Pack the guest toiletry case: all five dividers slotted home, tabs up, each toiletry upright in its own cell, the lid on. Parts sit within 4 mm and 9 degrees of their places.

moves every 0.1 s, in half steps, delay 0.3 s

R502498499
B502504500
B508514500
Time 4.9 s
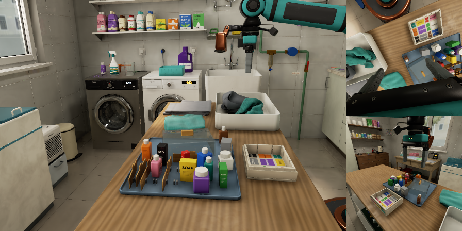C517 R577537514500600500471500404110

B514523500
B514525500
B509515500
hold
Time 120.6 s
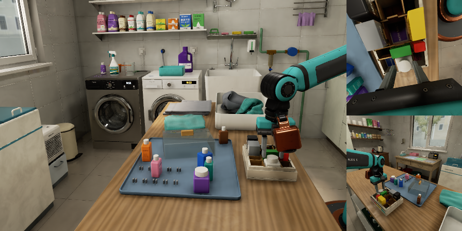C517 R583599452500600500599500483044

R375462460500596500500
R368478458500602500500
R368488458500604500500
R366494459500604500500
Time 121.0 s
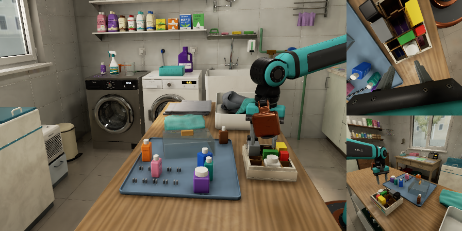C517 R571588448500600500589500455053

R365498457499602503500
R365502457499602503500
R368508458499600503500
R377516462500588500500
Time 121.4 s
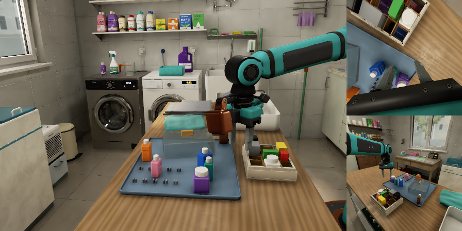C517 R551586442501600500553500415053

R394526466500570500500
R420530476500546500500
R451528485501526502500
R477518493
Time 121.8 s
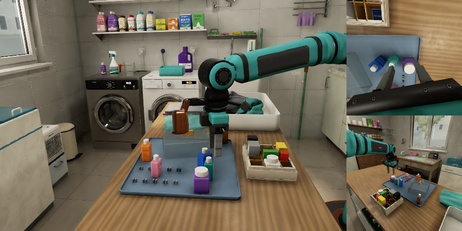C517 R531587435500600500505500400053

hold
hold
hold
R503500501
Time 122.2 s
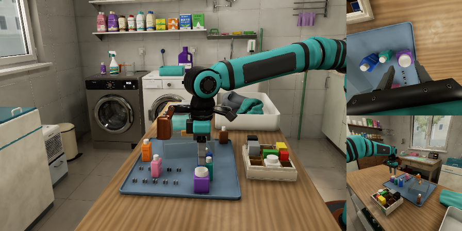C517 R522592433500600500490500401053

R503508501
R503518501
R502536499
R502550499
R502550499
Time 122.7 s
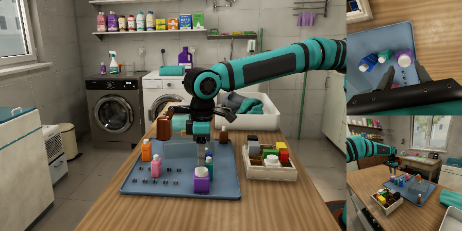C517 R522592433500600500490500401053

R503540501
R503526501
hold
hold
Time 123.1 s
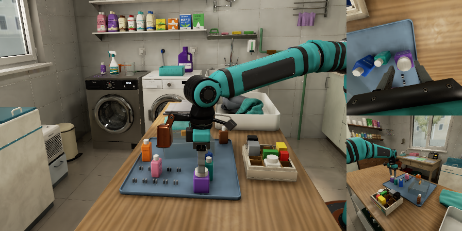C517 R522599432500600500490500401053

R503498501498500501479
hold
hold
R503496501500500500500
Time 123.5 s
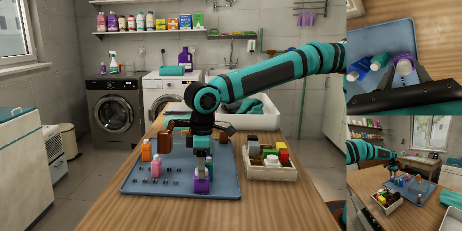C517 R522603432500600500490500401053

hold
hold
R503496501500500500490
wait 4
R501482502
R501464502
R503432501
R505402502
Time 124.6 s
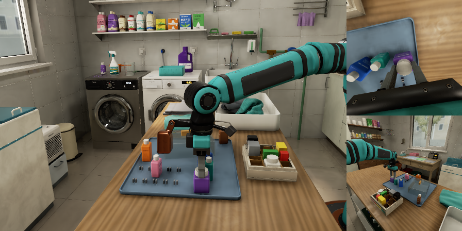C517 R522603432500600500490500401039

R513370508
R529356518
R567376541500502500500
R604410564
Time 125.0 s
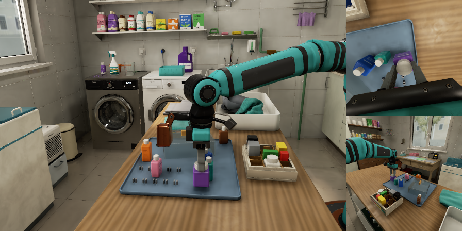C517 R522595433500600500490500401039

R634448583500504500500
R650470593500504500500
R657486596500504500500
R660494598500504500500
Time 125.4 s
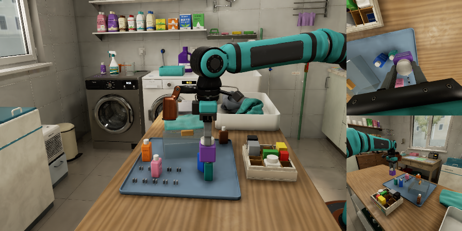C517 R529577437500600500489500401039

R660498598500506500500
R660500598
R656506597502506499500
R649514591
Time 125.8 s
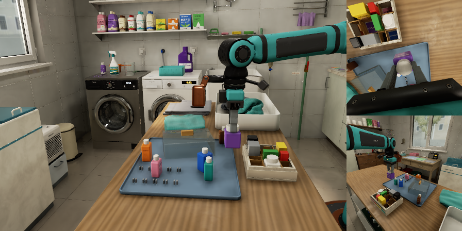C517 R551574451499600499487499401039

R626526578
R596536558
R559536537
R530530519
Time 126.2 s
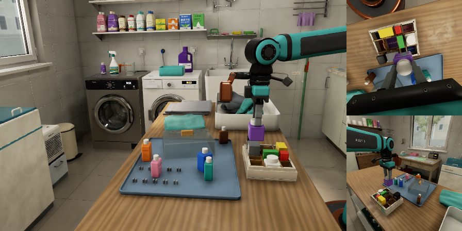C517 R575575466499600499484499401039

hold
R507508502
hold
hold
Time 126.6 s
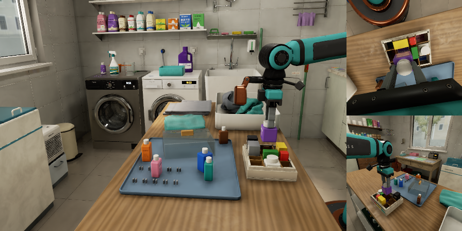C517 R586580473500600500484500401039

R502496499
hold
hold
hold
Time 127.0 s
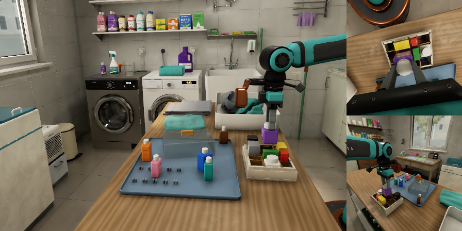C517 R587581473500600500484500401039

R502498499
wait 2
R500510500
R500524500
R500542500
R502552499
R502554499
R502552499
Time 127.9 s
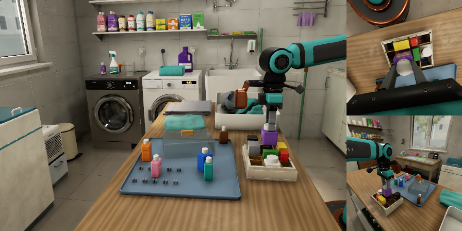C517 R587584473500600500484500401039

R503548501
R503544501
R503540501
R502538499
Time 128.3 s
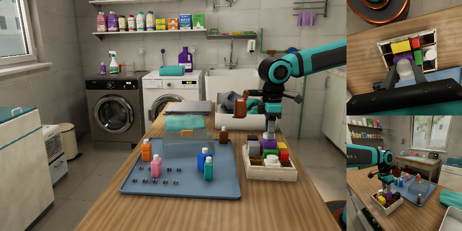C517 R586592473500600500484500401039

R502534499
R502530499
hold
hold
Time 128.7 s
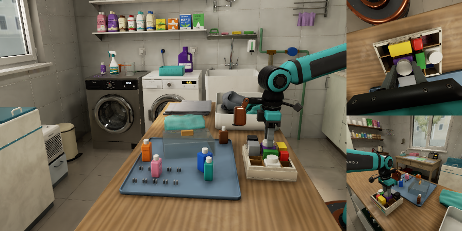C517 R586599473500600500484500401039

hold
R503500501
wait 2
R502500499500500500510
R502500499500500500504
R502500499
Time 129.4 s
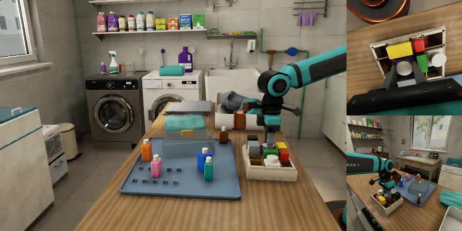C517 R586602473500600500484500401039

hold
R503490501
R502476499
R496454499
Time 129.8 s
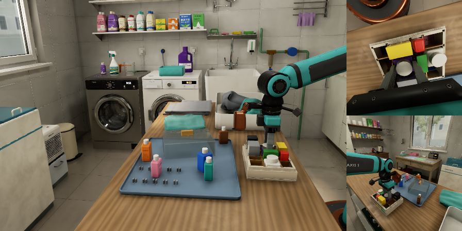C517 R586602473500600500484500401043

R489428498
R458418493
R415422487500502500500
R373442480500504500495
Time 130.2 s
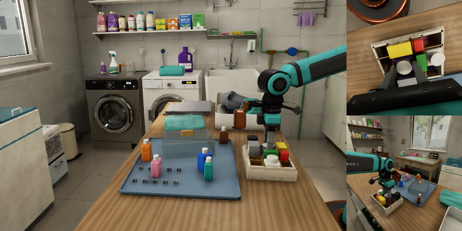C517 R586600473500600500484500401043

R344464475
R330480473500504500492
R326490473500504500500
R323494471500506500500
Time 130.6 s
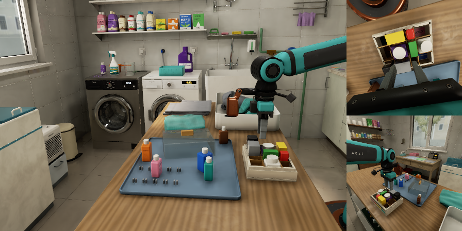C517 R577588471500600500483500401042

R323498471
R323498471501504502500
R324500473499504503500
R324500473499506503500
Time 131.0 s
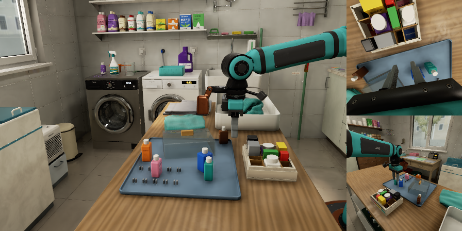C517 R551586467500600500481500402034

R324500473
R324504473500506500500
R328508474
R348518476500504500500
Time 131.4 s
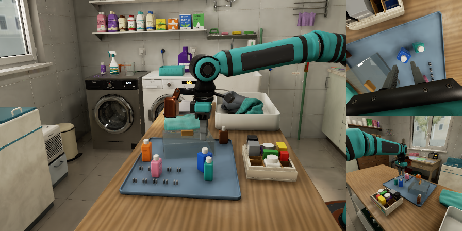C517 R524586463500600500478500402034

R377526481
R415528487
R449524492
R475518496
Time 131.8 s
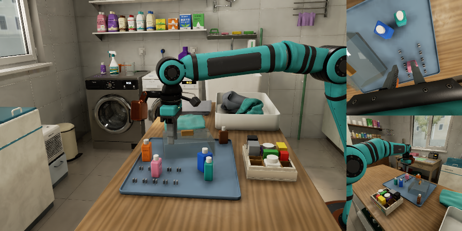C517 R498587458501600500476500403034

hold
hold
hold
hold
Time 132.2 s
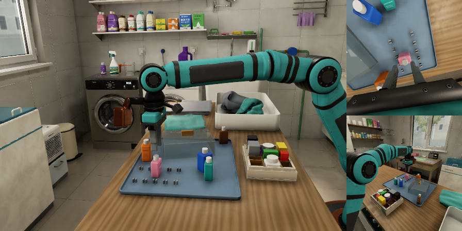C517 R487592456501600500475500403034

hold
R503504501
R503514501
R503530503
R503540503
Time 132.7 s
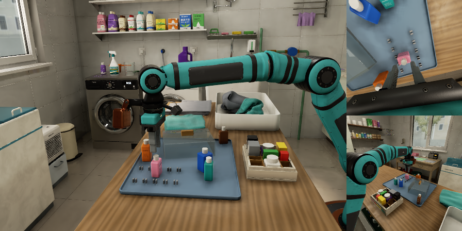C517 R486592456500600500475500403034

R503540503
R503534501
R503520501
hold
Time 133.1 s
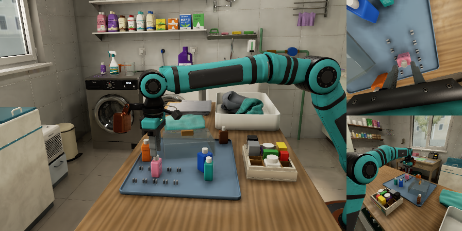C517 R486597456500600500475500403034

R503502501
R503498501501500502476
hold
hold
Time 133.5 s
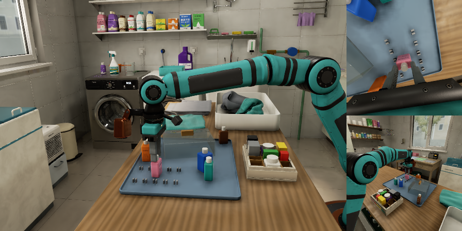C517 R486601456500600500475500403034

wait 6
R503496503
hold
hold
R503480501
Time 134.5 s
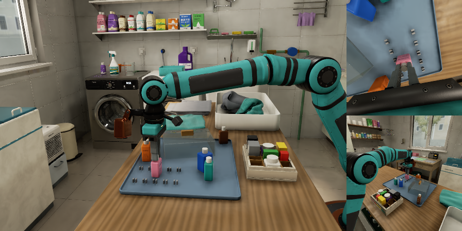C517 R486601456500600500475500403017

R503462501
R503428501
R504398501
R519370500
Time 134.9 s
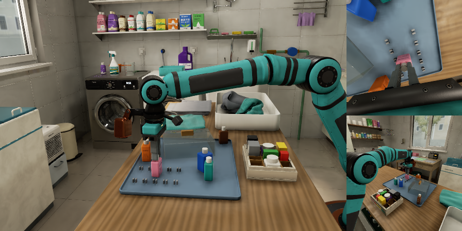C517 R487600457500600500475500403017

R542360498
R587382496
R631416494500498500500
R664452491500496500500
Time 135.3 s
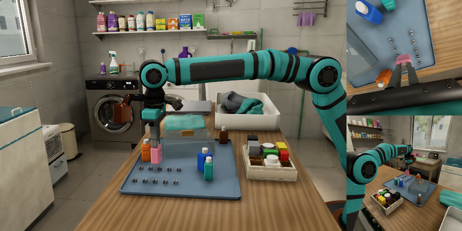C517 R487586457499600500475500403017

R683474491
R689488491500496500500
R691496490499496498500
R690498488
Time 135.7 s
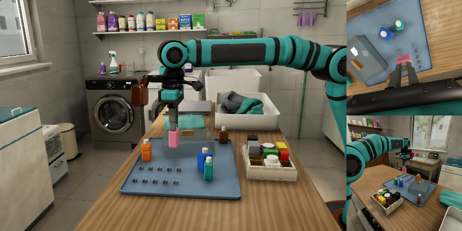C517 R506573455499600500477500403017

R690498488499496498500
R691498490500496500500
R691496490500494500500
R691498490
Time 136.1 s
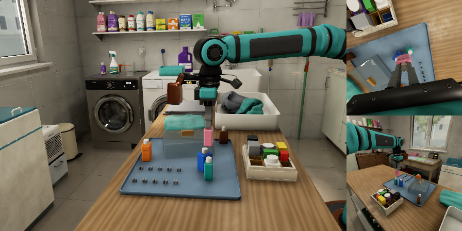C517 R534573454499600500478500402017

R691500490500496500500
R688508489499496498500
R680518489
R651532491
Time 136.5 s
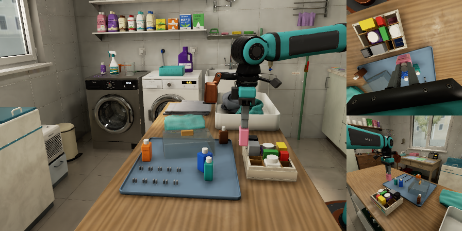C517 R562573452499600500481500402017

R614542495497498499500
R571540497
R538532500
R516520499500500500500
